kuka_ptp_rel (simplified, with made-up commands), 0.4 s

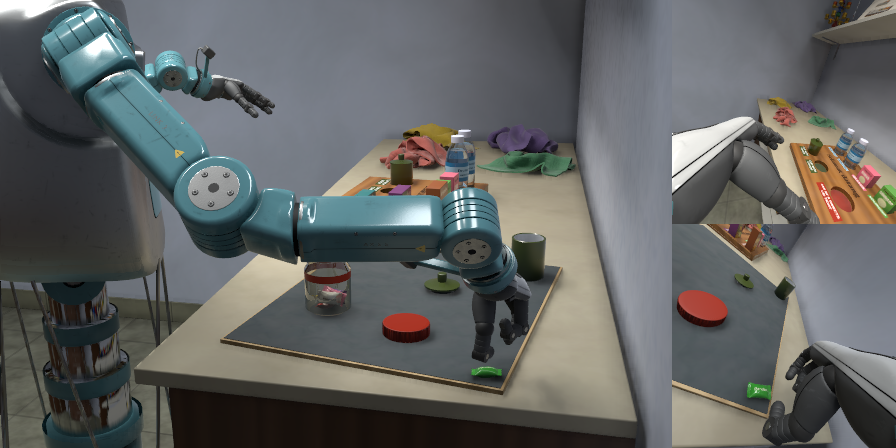R joints 36 48 -7 55 76 -69 -58, 518 -519 47, 0 0 -100, 86 51 0, 22, tips 16 21 106, 17 73 107, 6 44 74. L joints -25 45 38 138 33 -58 97, 429 430 247, 71 -41 -57, -50 -86 0, 96, tips 15 12 123, 21 -106 124, 4 -106 125. Torso joints 324. Base. Camera 55 -1308 484, 29 92 -28, 95 -31 -2

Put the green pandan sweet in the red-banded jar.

R: PTP_REL {A1 1.14, A2 -0.78, A3 -0.57, A4 -2.31, A5 0.63, A6 -0.81, A7 -3.75}
R: GRIP(22.1)
L: PTP_REL {A1 0.06, A2 0.04, A3 -0.07, A4 -0.05, A5 -0.03, A6 -0.01, A7 0.03}
